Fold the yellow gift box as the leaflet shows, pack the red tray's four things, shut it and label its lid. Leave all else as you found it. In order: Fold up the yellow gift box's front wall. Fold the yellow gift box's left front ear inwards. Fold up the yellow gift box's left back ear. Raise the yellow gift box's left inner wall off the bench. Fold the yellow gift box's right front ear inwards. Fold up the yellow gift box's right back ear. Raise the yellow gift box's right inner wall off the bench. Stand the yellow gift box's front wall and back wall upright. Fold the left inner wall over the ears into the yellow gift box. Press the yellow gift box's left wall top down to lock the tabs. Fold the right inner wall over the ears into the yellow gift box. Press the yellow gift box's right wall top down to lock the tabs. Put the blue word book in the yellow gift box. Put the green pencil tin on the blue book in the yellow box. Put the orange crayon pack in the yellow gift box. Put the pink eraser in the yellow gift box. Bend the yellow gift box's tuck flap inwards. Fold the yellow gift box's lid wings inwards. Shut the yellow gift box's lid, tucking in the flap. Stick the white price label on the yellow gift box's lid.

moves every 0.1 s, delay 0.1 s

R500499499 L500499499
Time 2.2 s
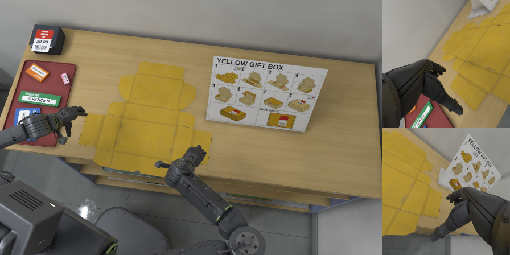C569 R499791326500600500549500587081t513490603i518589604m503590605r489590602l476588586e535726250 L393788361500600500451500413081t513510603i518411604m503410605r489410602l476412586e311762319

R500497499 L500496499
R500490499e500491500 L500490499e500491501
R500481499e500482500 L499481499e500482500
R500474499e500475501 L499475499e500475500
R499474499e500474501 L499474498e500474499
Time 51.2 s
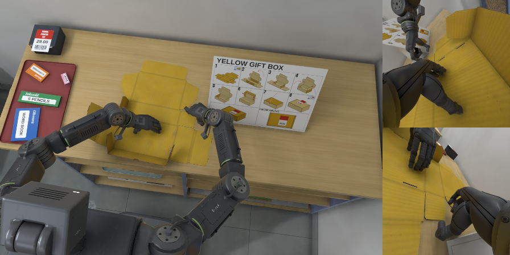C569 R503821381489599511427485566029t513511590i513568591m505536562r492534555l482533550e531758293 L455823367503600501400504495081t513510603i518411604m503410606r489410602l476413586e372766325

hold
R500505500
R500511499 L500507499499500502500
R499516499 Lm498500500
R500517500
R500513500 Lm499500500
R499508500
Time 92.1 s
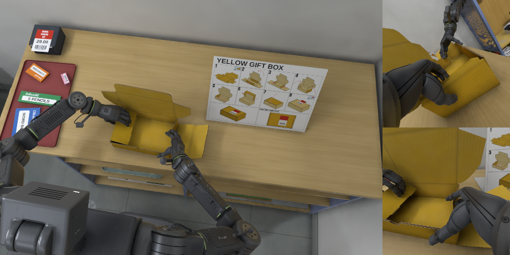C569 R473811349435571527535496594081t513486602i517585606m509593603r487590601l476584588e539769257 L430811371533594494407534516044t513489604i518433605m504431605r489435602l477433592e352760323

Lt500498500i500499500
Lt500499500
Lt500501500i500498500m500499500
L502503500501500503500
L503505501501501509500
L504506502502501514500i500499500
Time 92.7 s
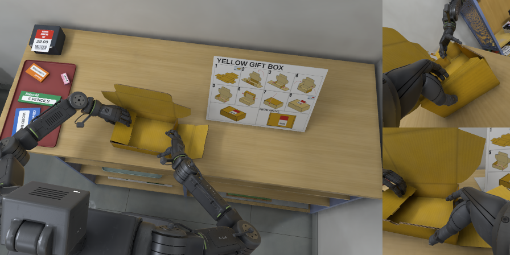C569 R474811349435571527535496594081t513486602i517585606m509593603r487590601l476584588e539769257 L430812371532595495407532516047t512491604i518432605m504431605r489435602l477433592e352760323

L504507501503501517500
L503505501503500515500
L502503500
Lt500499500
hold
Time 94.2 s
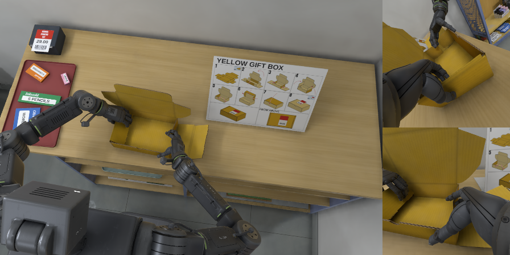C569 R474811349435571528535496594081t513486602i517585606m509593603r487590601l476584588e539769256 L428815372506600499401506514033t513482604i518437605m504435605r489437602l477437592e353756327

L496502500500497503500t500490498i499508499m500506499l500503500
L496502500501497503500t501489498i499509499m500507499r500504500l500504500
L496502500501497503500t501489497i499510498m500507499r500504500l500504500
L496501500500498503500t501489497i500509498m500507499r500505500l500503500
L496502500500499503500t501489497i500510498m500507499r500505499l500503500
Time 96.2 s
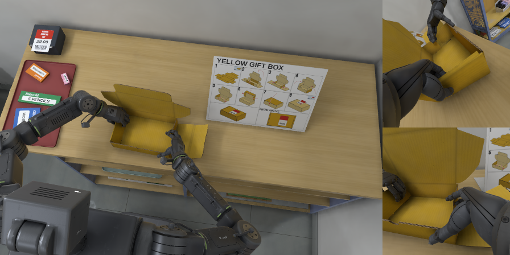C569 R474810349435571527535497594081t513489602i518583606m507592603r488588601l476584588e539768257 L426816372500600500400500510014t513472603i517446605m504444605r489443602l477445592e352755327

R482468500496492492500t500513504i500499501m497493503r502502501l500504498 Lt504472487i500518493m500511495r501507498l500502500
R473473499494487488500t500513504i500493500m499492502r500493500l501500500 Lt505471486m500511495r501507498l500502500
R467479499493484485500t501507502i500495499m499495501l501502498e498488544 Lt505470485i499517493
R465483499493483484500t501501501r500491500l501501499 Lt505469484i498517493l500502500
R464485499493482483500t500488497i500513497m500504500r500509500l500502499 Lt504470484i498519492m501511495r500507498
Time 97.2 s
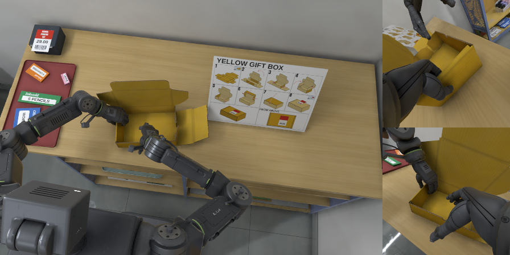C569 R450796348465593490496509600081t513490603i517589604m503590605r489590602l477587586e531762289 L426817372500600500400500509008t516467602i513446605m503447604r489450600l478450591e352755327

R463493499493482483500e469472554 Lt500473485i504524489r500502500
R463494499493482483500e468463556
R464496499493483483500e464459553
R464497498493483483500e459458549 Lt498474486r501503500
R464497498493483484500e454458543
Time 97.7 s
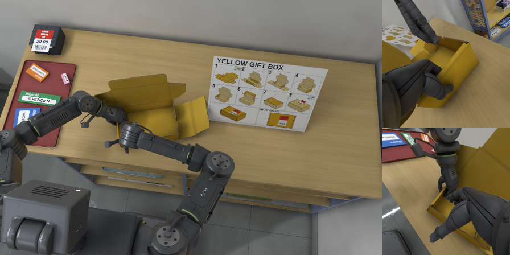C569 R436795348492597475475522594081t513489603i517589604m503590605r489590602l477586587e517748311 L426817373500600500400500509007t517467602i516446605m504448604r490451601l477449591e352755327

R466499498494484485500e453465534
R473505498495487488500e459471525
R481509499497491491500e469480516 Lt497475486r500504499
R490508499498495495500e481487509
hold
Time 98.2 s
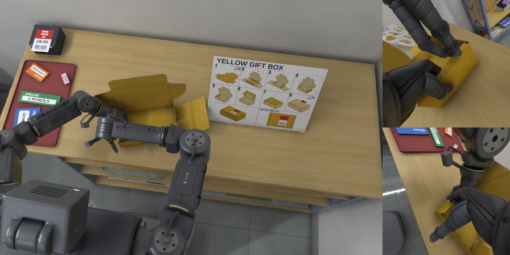C569 R426796347512594469464533587081t513490603i517589604m503590605r489590602l477586587e503738321 L426817373500600500400500509007t517467601i516446605m504448604r490452601l477449591e352755327

R500501499
Lt496475486
hold
Lt495476487
hold
hold
R502500499
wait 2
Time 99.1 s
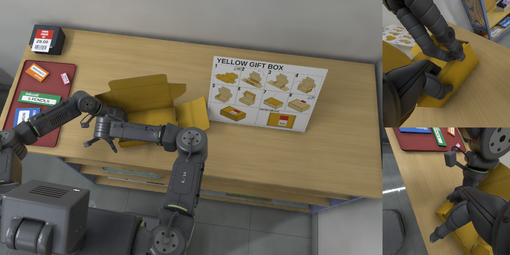C569 R426797348513594468464534587081t513490603i517589604m503590605r489590602l477586587e501736322 L426817373500600500400500509007t516467602i516446605m504448604r490452601l477449591e352755327

Lt494476487i500524488
hold
hold
L501502498
L501503498
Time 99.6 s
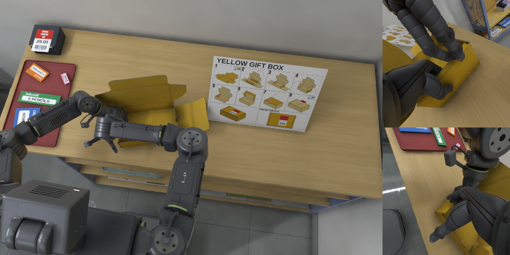C569 R426797347513594468464534587081t513490603i517589604m503590605r489590602l477586587e501737322 L426817373500600500400500509007t516467602i517446605m504449604r490452601l477449591e352755327

hold
L501502498
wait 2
L501503498
L501504498
hold
L501503498
hold
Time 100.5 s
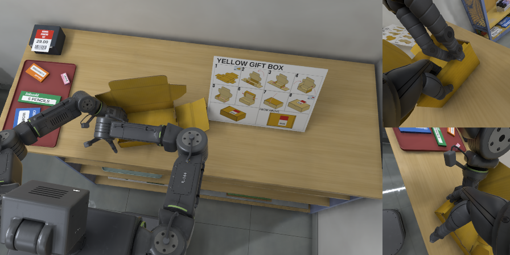C569 R426797347513594468464534587081t513490603i517589604m503590605r489590602l477586587e501737322 L426817373500600500400500509007t516467602i517447605m504449604r490452601l477449591e352755327

hold
R505500499500494500500e504492502
R510500499500489500500e509486502
R516500500500483500500e514484501
R519499500500480500500
R519500500500479500500
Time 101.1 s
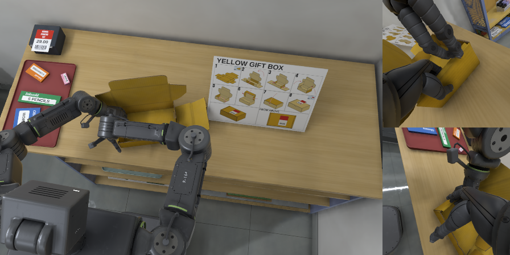C569 R429797348517594470453534582081t513490603i517589604m503590605r489590602l477586587e504733322 L426817373500600500400500509007t516467602i517447605m504449604r490452601l477449591e352755327

R517500500500481500500
R513504499500487500500
R509508499500492500500
R506512499
R505514500
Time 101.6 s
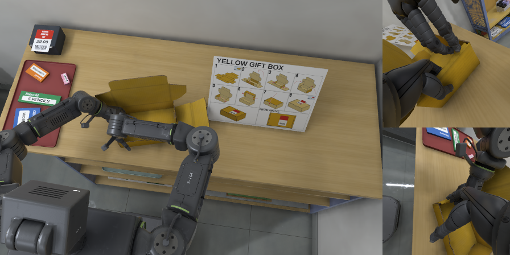C569 R435799348523594475437534570081t513490603i517589604m503590605r489590602l477586587e510732321 L426817373500600500400500509007t516467602i517447605m504449604r490452601l477449591e352755327

R504515500
R505517499e501513496 L501502499
R505516498e501513496
Rm500505501 Lt495479489
Rm502507500
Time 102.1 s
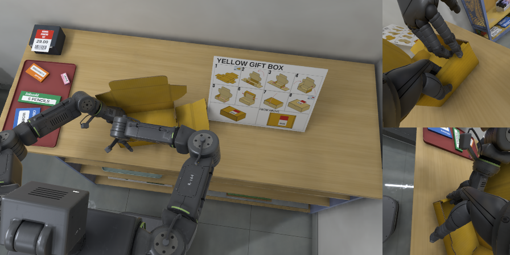C569 R436803348522595476436532570081t513490603i520592603m501585606r489590602l477586587e510735319 L425817372500600500400500509003t514465601i518449604m504450603r490453601l477449591e352755327

Ri497496501
Ri496495502m503508499
Ri496494502m504509498
R500500499i495493503m504509498
R500492499i495492503m505510498
R498486499i494491503m505510498
R495482498i494490503m506510497
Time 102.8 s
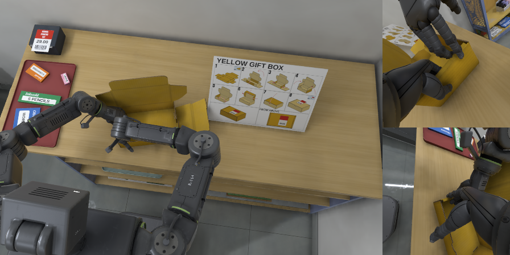C569 R436803348522594475437533570081t513490603i520593603m501587606r489590602l477587586e510735319 L426817372500600500400500509003t514465601i518449604m504451603r490453601l477449591e352755327

R494486497m506509497
R496495497i499497501
R499503498i502504499m500498500
R501508499i503505499m497494502 Lt497478489i499520490r500504498
R502510499500501500500
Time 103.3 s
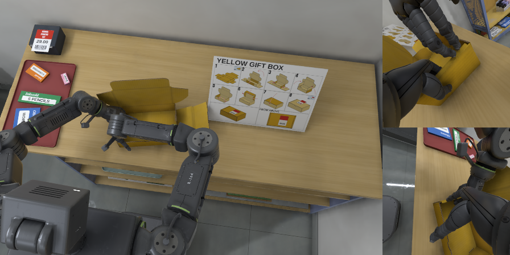C569 R434799348523594475437534570081t513490603i515585605m507596603r489590602l477587586e509734320 L426817373500600500400500509003t513465601i518449604m504450603r490452601l477449591e352755327

R503511499i501503499m498496501
R504512499m498496502 Li501522488m500507496
Rm497496502
Rm497496503
Li499520490r501505498
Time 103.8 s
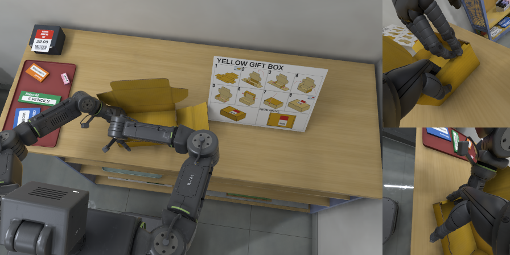C569 R434801348521595477436531571081t513490603i517589604m505591603r489590602l477587586e510735320 L426817372500600500400500509003t513465601i518449604m504450603r489452601l477449591e352755327

Rm496497503
Rm496497504
Lt497481491i500518491m501506497
R506511498m496496504 L501502499t496489496i501515494m501504498r501504498
R507513498 Lt496494498i502512496m500503499
R508514498m495496503 L501503499t497497499i503509497m500501499r501503499
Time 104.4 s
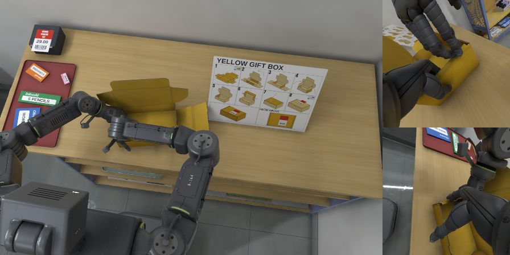C569 R433801348521595478436530571081t513490603i517589604m505590605r489590602l477587586e510735320 L426817372500600500400500509004t512465601i515449604m504450603r489452601l477449591e352755327

R509515498 L501504499t498498499i501506498
Rm495497503 Lt499498499i500505498m500499500r500502499
R508513497 Lt500496499i499507498m500502500
hold
Rm494497503 Lt501497500m500502500r500501500
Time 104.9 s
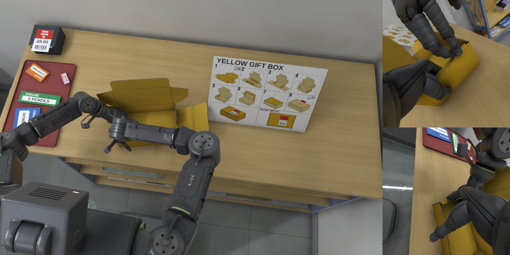C569 R434801348520596479435529571081t513490603i517589604m504590605r489590602l477587586e511736319 L426818372500600500400500509007t511468602i518449604m504449603r490453601l477449591e353755327

R507513498 Li500506498m500501500
Rm494496503
Rm499499500
hold
Lt501496499i500507498
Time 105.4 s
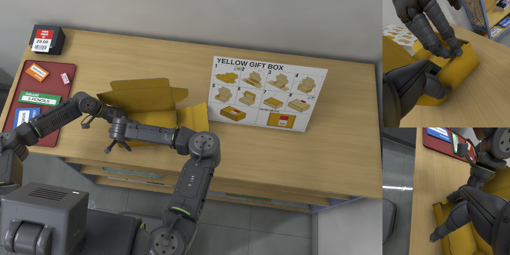C569 R434802348520596479435529571081t513490603i517589604m505590604r489590602l477587586e511736319 L426818372500600500400500509006t512468603i518449605m504450604r489452601l477449591e353755327

hold
Rm498499503 Lm500501500
Lt501496499
hold
Rm497499504
hold
R505506497t500504501i500496501m497489504r500495500l500496502 Lt502491497i499509497m500503499r500502499
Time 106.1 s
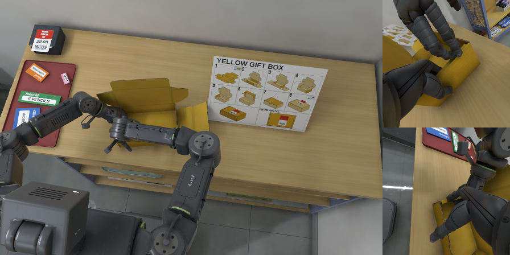C569 R434802348520596479436529571081t513490603i517589604m506591602r489590602l477587586e511736319 L426818372500600500400500509006t512469603i518449605m504450604r489453601l477449591e353755327

R504493498495503496500t500509501i500490501m497484503r500490500l500492504 Lt503486494i499512495m500505498r500503499
R509481498496505498500t500512501i500488501m497483503r500488500l500490505 Lt503485494i499513495
R521472499500505501500t500513500i500488500m498485501r500488500l500490503e522482496
R537470498506503506500t500511500i500490500m500495500r500489500l500496501 L500500498500501500500
R553480498510500509500t500504500i500495500m500495500r500495500l500496500 L500499497500504500500
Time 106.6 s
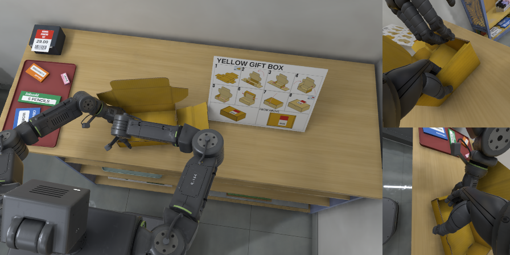C569 R438796348520595476439531573058t513504605i517575605m503574605r489575602l477574592e513734319 L426818373500600500400500509005t513468603i517450604m504451603r489454601l477449591e352755327

R564489498512498511500t500502500i500499500m500499500r500496500 L500498497500508500500
R570495499513497512500t500508500i500497500m500497500 L500498497500510500500
R571497498513496512500t499500500i501500500m500499500 L500498498500511500500
R571498498513496512500t500508500i500495500m500496500e558492437 L500499498500511500500t501484494i500513495m500503499r500499501
R571499497513496512500t500498500i500499500m500499500e550488436 L500499497500511500500
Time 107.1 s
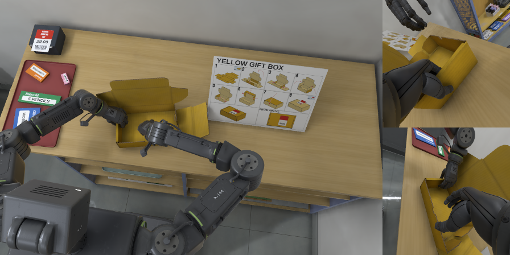C569 R463792349504600494434508574048t512510605i518570605m503570605r489570602l477571591e539731302 L426818372500600500402500520005t514468603i517450605m504452603r489455600l477449591e353755328

R571499497513495513500 L500500497501511500500
R569500498513494513500m500501500 L499500497500511500500
R567501497512494513500i500501500 L499500498500511500500e509496506
R564502498512494512500 L499499498500510500500
R565503499512493512500
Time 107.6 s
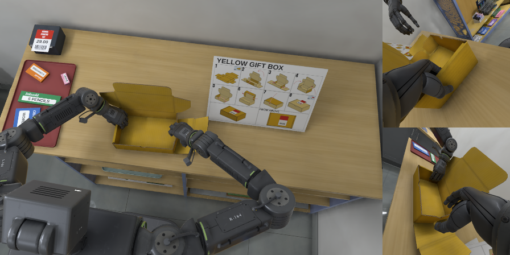C569 R491792348486598510429483568048t513509605i518569605m503569605r489570602l477571591e556726276 L426818371500600500406500535005t514468603i517450605m504452604r489454601l477449591e356755329

R566503499512491513500 L500499499500504500500
R566503497513489514500
R565502497513489515500e498526480
R555501497512490514500e496524491
R544501497510492511500e494524496
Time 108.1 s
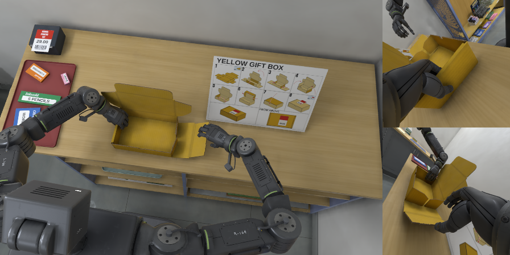C569 R520794347464590523426457552048t513509605i518569605m503569605r489570602l477571591e559733260 L426818371500600500408500539005t514468603i517450605m504452604r489454601l477449591e358754330

R526501498507495507500e495516500
R512501498
hold
hold
Lt500484493i500514494m500503499r500501500
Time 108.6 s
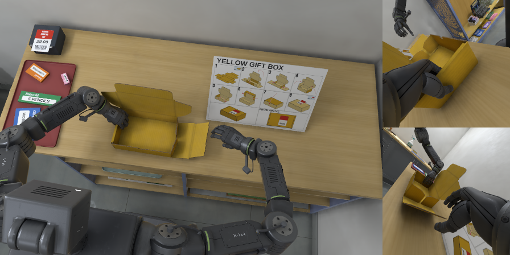C569 R527794347458586527427450546048t513509605i518569605m503569605r489570602l477571591e558737260 L426818371500600500408500539005t514468603i517450605m504452604r489454601l477449591e358754330

hold
hold
hold
R497499499 L497500498
hold
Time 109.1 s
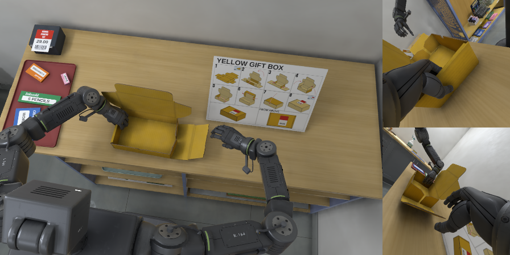C569 R527794347458587527427450546048t513509605i518569605m503569605r489570602l477571591e558737260 L426818371500600500408500539005t514468603i518450605m504452604r489454601l477449591e358754330

hold
L498499499
Li499514495r501502499
hold
hold
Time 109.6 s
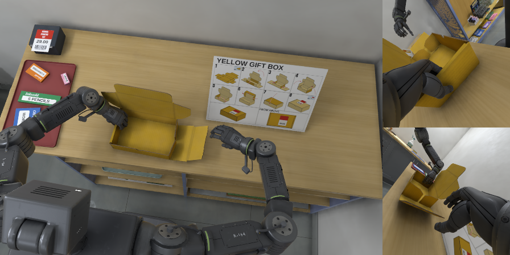C569 R526794347458587527427450546048t513509605i518569605m503569605r489570602l477571591e558737260 L425818371500600500408500539005t514468603i519450605m504452604r490454601l477449591e357754330

Lt499490496i499508497m500502499r500501500
Lt500498499i499501499m500501500r499500500
Lt500501500i500499500m500499500r500499500l500499500
Lt500501500i500498500m500498500r500498500l500498500
Lt500501500i500498500m500497500r500497500l500497500
Lt500502500i500497500m500497500r500497500l500497500
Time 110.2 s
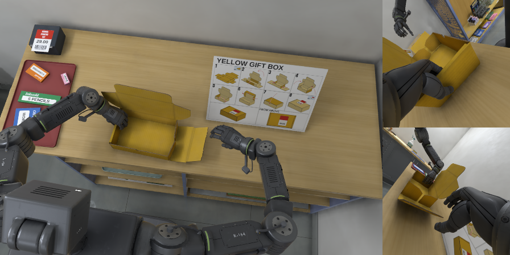C569 R526794347458587527427450546048t513509605i518569605m503569605r489570602l477571591e558737260 L425818371500600500408500539009t514471604i519448605m504450604r490453601l477448591e357754330

Lt500506500i500495500m500495500r500492500l500495500
Lt499506500r500492500l500495500
Lt499505501i499498500m500496501r500494501
Lr500497501
R498501499 Ll500499501
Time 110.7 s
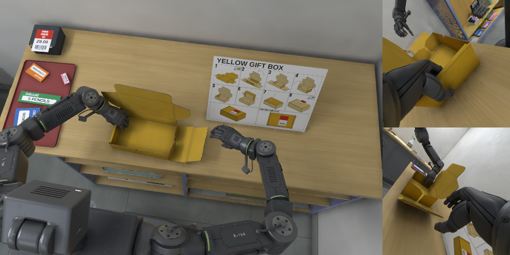C569 R526794347458587527427450546048t513509605i518569605m503569605r489570602l477571591e558737260 L425818371500600500408500539020t513476604i518443605m503445604r490444602l477442591e357754330

R497507497
R497512495500501500500 L499500499500498500500
R497516494e497510499 L499501498500494500500
R497517493500502500500e496513497 L499502498500489500500
R496517493e496513498 L498503497501485500500
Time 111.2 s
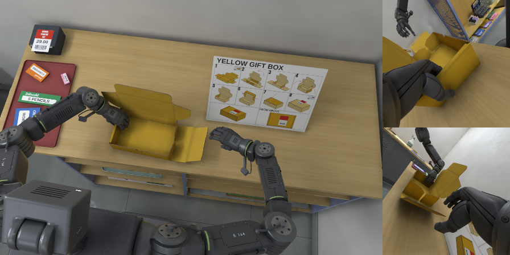C569 R526797346458586527427450547048t513509605i518569605m503569605r489570602l477571591e557738259 L425818371500600500407500538021t513478605i518444605m503444605r490443602l477441592e357754330

R497515494e496511498 L498504497501483500500
R497510496e497508499 L498504497500484500500
L499505498500487499500
L499507499500492500500
L499510499
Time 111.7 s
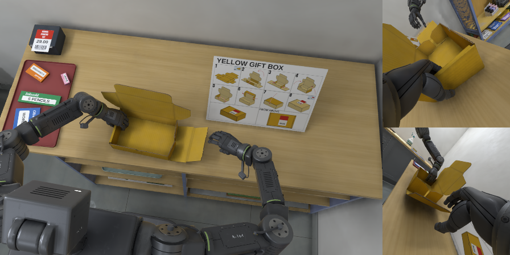C569 R525803344458586528428450548048t513509605i518569605m503569605r489570602l477571591e556742258 L425820370500600500401500516021t513478605i518444605m503444605r490443602l477441592e352756327

L499512499500498500500
L499511499
L499507499
hold
Li500499501m500498501
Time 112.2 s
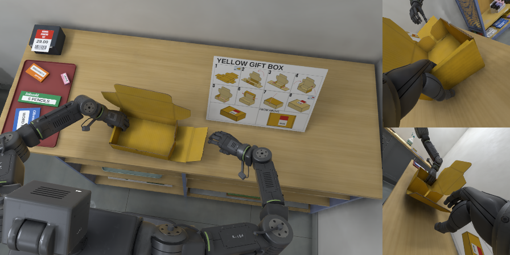C569 R525803344458586528428450548048t513509605i518569605m503569605r489570602l477571591e556742258 L425823370500600500401500513021t513478605i518445605m504445605r490443602l477441592e353757326

Li500498501
L498504499
hold
Li500497501m500497501
hold
R500499500
Li500496501
Lm499497501
R499499500
Li500496502
Lm500496502
Li500495502
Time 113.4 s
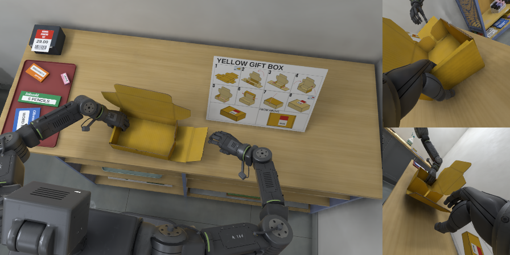C569 R525803344458586528428450548048t513509605i518569605m503569605r489570602l477571591e556743259 L425823370501600500401501513021t513478605i517445605m503443605r490443602l477441592e353757326

R498508498500501500500
R497519496e494514498
R493526495e491521498 Li500494501m500498501
R488526497e488525498
R483515501501499502500e488523499
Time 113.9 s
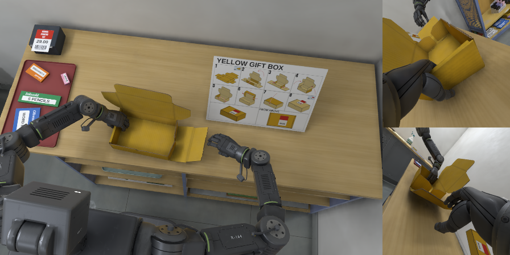C569 R524808343458586528428450548048t513509605i518569605m503569605r489570602l477571591e555746258 L425823370501600500401501513022t513478605i517445606m503443606r490443602l477441592e353757326

R480502504502498503500e491517500 Li500494500m500498500
R477488507502496503500e493513502
R474480509502494502500e495508504 Li500493501
R469477512501492501500 Lm501499501
R463476514501490501500
